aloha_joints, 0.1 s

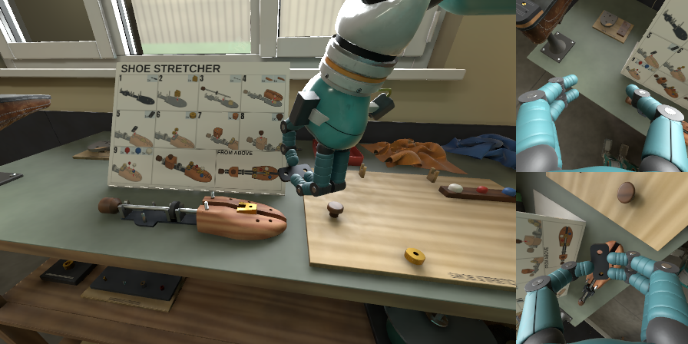R joints 79 57 -68 126 -125 79 72, 457 -101 110, 41 14 -90, -87 -24 -43, 16, tips 0 -19 130, 12 15 131, -12 15 131. L joints 60 87 -31 126 -117 84 -21, 506 349 259, 60 16 -79, 26 -97 0, 69, tips 0 44 145, 12 -43 147, -12 -43 147. Torso joints 459. Base. Head -7 28. Camera 197 -11 253, 88 -11 -46, -12 -99 0
[1.044, 1.519, -0.541, 2.196, -2.046, 1.471, -0.364, 0.55, 0.000, 0.044, 0.145, 0.012, -0.043, 0.147, -0.012, -0.043, 0.147, 1.373, 0.994, -1.186, 2.197, -2.182, 1.376, 1.256, 0.13, 0.000, -0.019, 0.130, 0.012, 0.015, 0.131, -0.012, 0.015, 0.131, 0.459, 0.000, 0.000, 0.000, -0.121, 0.480]

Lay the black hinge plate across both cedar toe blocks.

[1.043, 1.520, -0.541, 2.195, -2.046, 1.470, -0.364, 0.55, 0.000, 0.044, 0.145, 0.012, -0.043, 0.147, -0.012, -0.043, 0.147, 1.419, 0.937, -1.221, 2.142, -2.183, 1.343, 1.072, 0.01, 0.000, -0.013, 0.127, 0.012, 0.010, 0.129, -0.012, 0.010, 0.129, 0.459, 0.000, 0.000, 0.000, -0.120, 0.480]
